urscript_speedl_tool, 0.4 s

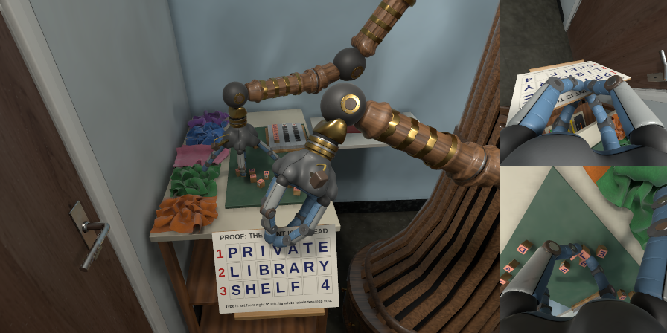R -78 635 943, -1 100 0, 0 0 100, 19, tips 0 -18 179, 139 0 163, 0 20 179, -139 0 163. L 11 456 432, -50 76 -41, -61 -65 -46, 4, tips 0 12 176, 11 0 175, 0 -12 176, -11 -1 176. Base. Camera 1484, -5 55 83, 100 8 0

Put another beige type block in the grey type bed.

speedl(in_tool([-0.076, 0.152, -0.071, -0.07, 0.05, -0.64]), a=5) # right
rq_move(251) # right
set_thumb([0.000, 0.000, 0.000]) # right
set_index([0.000, 0.000, 0.000]) # right
set_middle([0.000, 0.000, 0.000]) # right
set_ring([0.000, 0.000, 0.000]) # right
speedl(in_tool([0.001, 0.000, 0.000, 0.00, 0.00, 0.00]), a=5) # left
rq_move(255) # left
set_thumb([0.000, 0.000, 0.000]) # left
set_index([0.000, 0.000, 0.000]) # left
set_middle([0.000, 0.000, 0.000]) # left
set_ring([0.000, 0.000, 0.000]) # left
set_base([0.000, 0.000, 0.000])
